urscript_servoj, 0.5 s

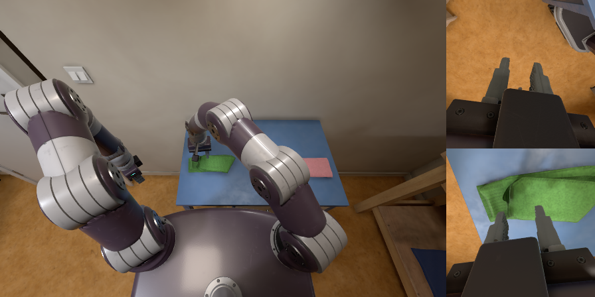R joints -37 55 19 70 0 36 31, 445 102 882, 0 0 -100, 11 -99 0, 41. L joints 33 22 38 107 1 12 -83, 323 357 916, 1 0 -100, -76 -64 0, 33. Torso joints 779. Base. Head 0 58. Camera 11 4 1640, 53 0 -85, 0 -100 0
servoj([-0.6466, 0.9561, 0.3380, 1.2144, -0.0058, 0.6307, 0.5406]) # right
rq_move(143) # right
servoj([0.5679, 0.3881, 0.6687, 1.8624, 0.0167, 0.2156, -1.4540]) # left
rq_move(166) # left
set_torso([0.779])
set_base([0.000, 0.000, 0.0000])
set_head([0.0004, 1.0120])

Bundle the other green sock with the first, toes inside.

servoj([-0.3866, 0.7798, 0.4785, 1.4554, -0.0104, 0.4339, 0.2851]) # right
rq_move(102) # right
servoj([0.5690, 0.3887, 0.6685, 1.8616, 0.0181, 0.2159, -1.4566]) # left
set_base([0.000, 0.000, 0.0001])
